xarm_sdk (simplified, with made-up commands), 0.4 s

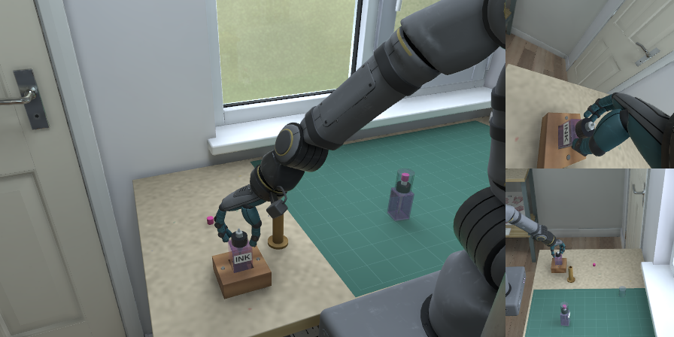R 347 252 98, -1 -1 -100, 70 71 -1, 38, tips 13 14 105, 20 64 105, 6 65 105. Base. Camera -165 405 518, 83 -30 -47, -35 -94 -3
arm.set_servo_cartesian([346.9, 252.0, 97.8, -179.5, 0.0, 135.4])
arm.set_gripper_position(397)
arm.move_thumb(12.7, 14.1, 104.6)
arm.move_index(20.2, 64.2, 105.5)
arm.move_middle(5.8, 64.5, 104.9)
base.move(0.0, 0.0, 0.0)

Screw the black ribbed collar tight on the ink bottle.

arm.set_servo_cartesian([347.1, 253.4, 98.2, -180.1, -0.2, 149.7])
arm.set_gripper_position(396)
arm.move_thumb(12.5, 14.1, 104.6)
arm.move_index(20.1, 64.5, 105.5)
arm.move_middle(5.9, 64.6, 104.9)
base.move(0.1, 0.1, 0.0)
